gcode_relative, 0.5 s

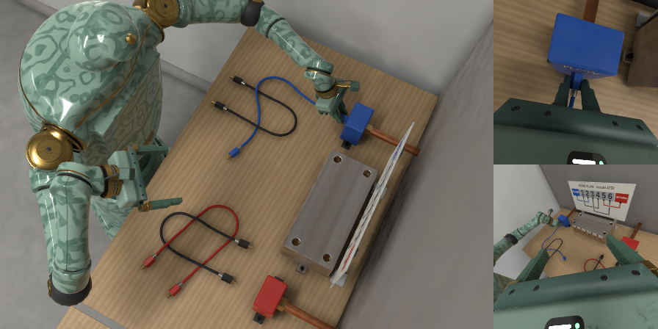R 378 -183 1287, 59 63 -50, 70 -71 -8, 110. L 629 357 876, 51 0 -86, 0 -100 0, 21. Base. Camera 708 -505 2415, -16 35 -92, 89 46 2

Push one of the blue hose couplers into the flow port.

T1 G91 G1 X0.8 Y0.1 Z-0.2
T2 G91 G1 X-18.7 Y-0.2 Z0.0 A0.0 B0.0 C0.0 S0.0
M100 (base) 1.1 0.1 -0.2
